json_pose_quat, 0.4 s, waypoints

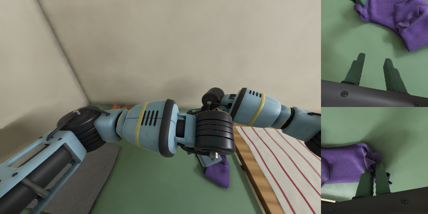R 552 -213 878, -5 -1 -100, 94 33 -5, 6. L 417 -126 962, 39 -11 -91, -89 -32 -34, 35. Base. Head 0 38. Camera 201 0 1323, 79 0 -62, 0 -100 0
{"right": {"position": [0.552, -0.213, 0.878], "rotation": [0.018, -0.579, -0.815, 0.020], "gripper": 0.006}, "left": {"position": [0.417, -0.126, 0.962], "rotation": [0.072, -0.789, 0.578, -0.194], "gripper": 0.035}, "base": [0.000, 0.000, 0.000], "head": [0.002, 0.665]}

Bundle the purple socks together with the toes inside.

{"right": {"position": [0.469, -0.224, 0.944], "rotation": [0.023, -0.658, -0.752, 0.021], "gripper": 0.008}, "left": {"position": [0.455, 0.018, 0.957], "rotation": [0.054, -0.905, 0.399, -0.139], "gripper": 0.038}}
